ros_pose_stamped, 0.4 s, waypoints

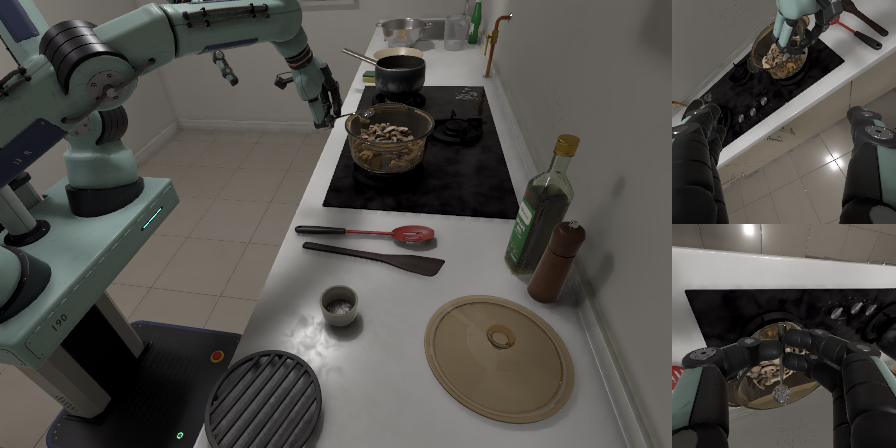R 601 404 179, 26 35 -90, -3 93 35, 0, tips 0 -13 159, 15 9 160, -15 9 160. L 369 503 309, 74 0 -67, -37 -83 -41, 152, tips 0 92 177, 15 -91 178, -15 -91 178. Camera 807 -479 581, -18 74 -64, 98 19 -6
right_pose: {position: {x: 0.6014, y: 0.4042, z: 0.1788}, orientation: {x: 0.007, y: 0.975, z: 0.181, w: 0.132}}
right_gripper: {position: 0.0000}
right_thumb: {thumb_x: 0.0000, thumb_y: -0.0130, thumb_z: 0.1586}
right_index: {index_x: 0.0152, index_y: 0.0088, index_z: 0.1604}
right_middle: {middle_x: -0.0152, middle_y: 0.0089, middle_z: 0.1604}
left_pose: {position: {x: 0.3693, y: 0.5033, z: 0.3091}, orientation: {x: -0.876, y: 0.263, z: -0.388, w: 0.116}}
left_gripper: {position: 0.1523}
left_thumb: {thumb_x: 0.0000, thumb_y: 0.0920, thumb_z: 0.1766}
left_index: {index_x: 0.0152, index_y: -0.0906, index_z: 0.1780}
left_middle: {middle_x: -0.0152, middle_y: -0.0906, middle_z: 0.1780}

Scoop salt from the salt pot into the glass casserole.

right_pose: {position: {x: 0.6204, y: 0.4319, z: 0.1943}, orientation: {x: 0.056, y: 0.942, z: 0.321, w: 0.077}}
right_thumb: {thumb_x: 0.0000, thumb_y: -0.0093, thumb_z: 0.1554}
right_index: {index_x: 0.0152, index_y: 0.0069, index_z: 0.1596}
right_middle: {middle_x: -0.0152, middle_y: 0.0074, middle_z: 0.1596}
left_pose: {position: {x: 0.3693, y: 0.5032, z: 0.3091}, orientation: {x: -0.876, y: 0.263, z: -0.388, w: 0.116}}
